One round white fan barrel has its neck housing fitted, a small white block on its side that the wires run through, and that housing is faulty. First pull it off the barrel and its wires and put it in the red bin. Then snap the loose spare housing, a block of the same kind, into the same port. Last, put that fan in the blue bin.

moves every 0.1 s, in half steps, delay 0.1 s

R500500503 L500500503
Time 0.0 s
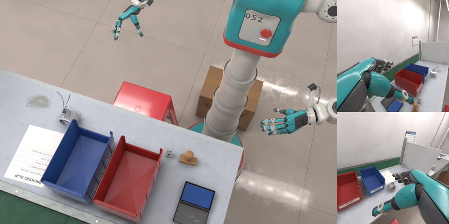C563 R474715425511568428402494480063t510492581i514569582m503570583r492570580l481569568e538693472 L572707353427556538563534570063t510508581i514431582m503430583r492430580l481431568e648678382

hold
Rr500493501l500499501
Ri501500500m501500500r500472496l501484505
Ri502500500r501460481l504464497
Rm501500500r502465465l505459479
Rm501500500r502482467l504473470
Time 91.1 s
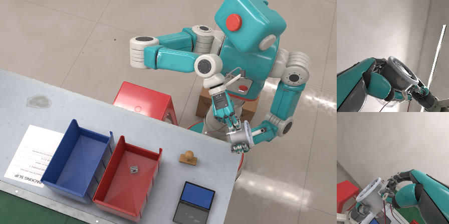C563 R548704347551580468492467406019t511517582i516547583m504547583r494528537l486528533e488702401 L553715344465409524502525597059t509504582i514434582m502435584r492435581l481431567e602773382

hold
hold
hold
hold
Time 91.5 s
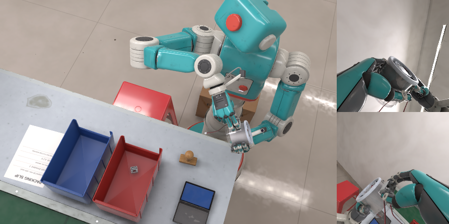C563 R548704347551580468492467406019t511517582i516547583m504547583r494528537l486528533e488702401 L553715344465409524502525597059t509504582i514434582m502435584r492435581l481431567e602773382

hold
hold
hold
Lt502458494r500509501
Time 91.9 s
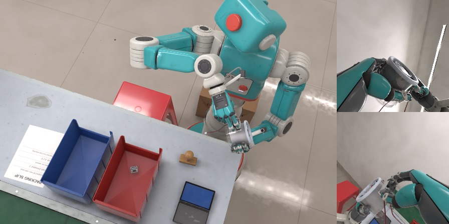C563 R548704347551580468492467406019t511517582i516547583m504547583r494528537l486528533e488702401 L553715344465409524502525597059t509504582i514434582m502435584r492435581l481431567e602773382

hold
hold
Rt500517494m500492497
hold
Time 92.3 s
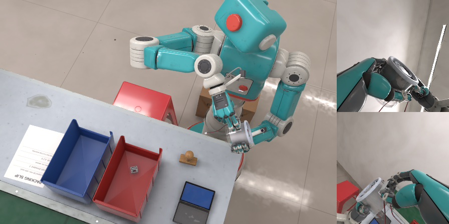C563 R548704347551580468492467406019t511517582i516547583m504547583r494528537l486528533e488702401 L553715344465409524502525597059t509504582i514434582m502435584r491435581l481431567e602773382

hold
hold
hold
hold
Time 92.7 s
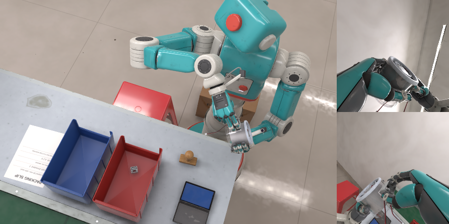C563 R548704347551580468492467406019t510518582i516547583m504547583r494528537l486528533e488702401 L553715344465409524502525597059t509504582i514434582m502435584r491435581l481431567e602773382

hold
hold
hold
hold
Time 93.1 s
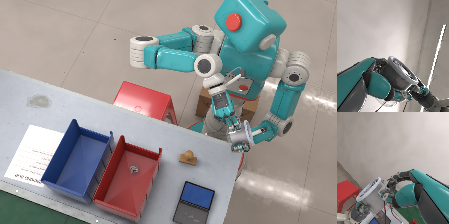C563 R548704347551580468492467406019t510518582i516547583m504547583r494528537l486528533e488702401 L553715344465409524502525597059t509504582i514434582m502435584r491435581l481431567e602773382

Rt502516495
hold
hold
hold
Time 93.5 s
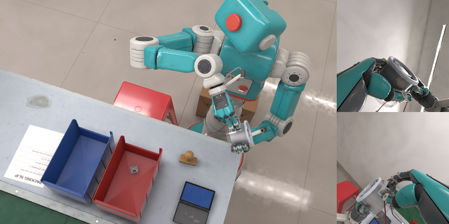C563 R548704347551580468492467406019t511517582i516547583m504547583r494528537l486528533e488702401 L553715344465409524502525597059t509504582i514434582m502435584r491435581l481431567e602773382

Lt503458494i499521501
hold
hold
hold
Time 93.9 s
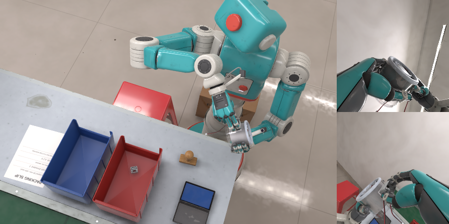C563 R548704347551580468492467406019t511517582i516547583m504547583r494528537l486528533e488702401 L553715344465409524502525597059t510504582i513434582m502435584r491435581l481431567e602773382

hold
hold
hold
hold
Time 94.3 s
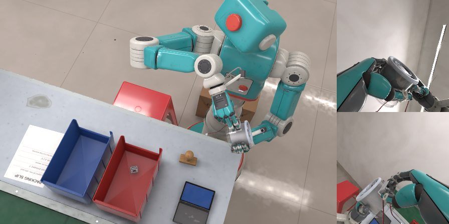C563 R548704347551580468492467406019t511517582i516547583m504547583r494528537l486528533e488702401 L553715344465409524502525597059t511504582i513434582m502435584r491435581l481431567e602773382

hold
hold
Lt500458494r501509501
hold
